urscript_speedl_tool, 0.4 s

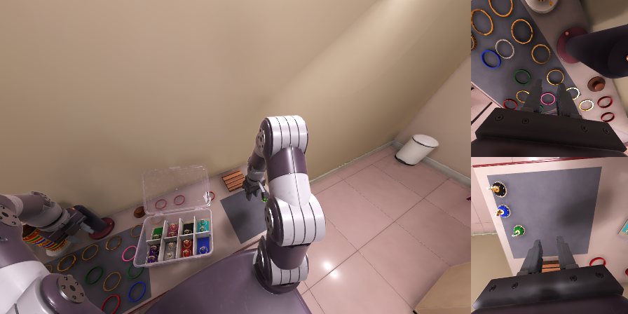R 80 662 413, -2 100 0, -83 -2 -55, 30. L -573 628 217, 1 100 0, 32 0 95, 30. Base. Camera 1617, 0 70 72, 100 0 0

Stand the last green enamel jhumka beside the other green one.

speedl(in_tool([0.021, -0.181, 0.031, 0.00, -0.01, -0.18]), a=5) # right
rq_move(172) # right
speedl(in_tool([0.000, 0.001, 0.000, 0.00, 0.00, 0.00]), a=5) # left
rq_move(172) # left
set_base([0.000, 0.000, 0.000])
